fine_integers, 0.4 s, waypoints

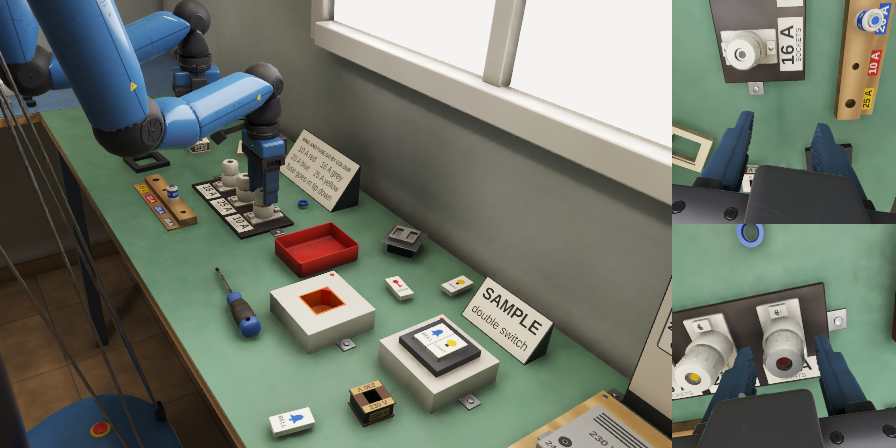R 456 -22 67, 0 0 -100, 0 -100 0, 53. L 410 194 144, 0 0 -100, -98 22 0, 53. Base. Camera -29 -1013 635, 48 72 -50, 84 -54 4
45588,-2162,6709,-31404,70,60,5345,40984,19412,14395,-19658,24495,54,5345,0,0,0

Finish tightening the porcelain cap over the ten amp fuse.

45622,-2186,6068,-31407,64,-75,1345,40967,19336,14443,-19536,24569,7,5345,20,39,4
